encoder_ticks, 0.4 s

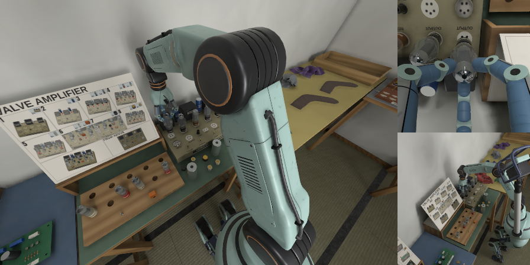R joints -7 19 80 -2 71 -54, 515 59 202, -1 -1 -100, 49 87 -1, 24, tips 0 -19 145, 18 10 146, -17 10 145. Torso joints 184. Base. Camera 44 170 629, 55 -34 -77, -52 -85 0
1971,2269,2954,2030,2854,1439,24,0,-19,145,18,10,146,-17,10,145,184,0,0,2048

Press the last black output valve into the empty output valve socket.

1970,2274,2976,2027,2824,1441,9,0,9,128,-17,-10,118,17,-8,118,184,0,0,2048
